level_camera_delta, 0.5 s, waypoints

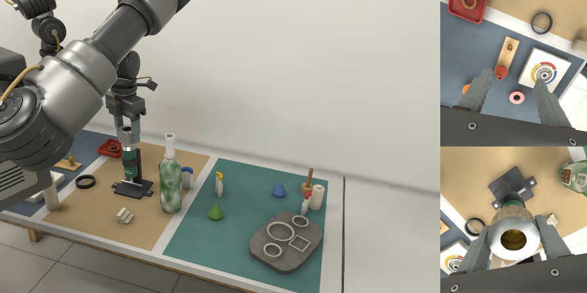R -234 512 907, 0 100 0, 80 0 -60, 56. L -448 460 1007, 0 100 0, -16 0 -99, 55. Base. Camera 710, 3 51 86, 100 -5 0

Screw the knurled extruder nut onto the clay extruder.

R499512500500500500490
